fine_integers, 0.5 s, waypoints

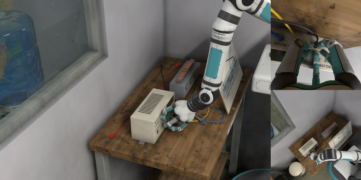R 489 302 64, 70 0 -71, 46 77 45, 29, tips 0 -23 146, 23 -8 147, 13 18 147, -11 18 145, -21 -7 146. Base. Camera -11 1611 1069, 38 -77 -51, -91 -42 -5
48896,30157,6402,8198,22473,3285,2869,0,-2311,14650,2268,-805,14666,1294,1836,14667,-1131,1823,14547,-2124,-738,14621,0,0,0

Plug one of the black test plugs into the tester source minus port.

47904,29917,4602,10673,21182,4611,2558,0,-1817,14651,1840,-638,14671,999,1440,14672,-1323,1829,14705,-1739,-542,14625,44,-3,-9
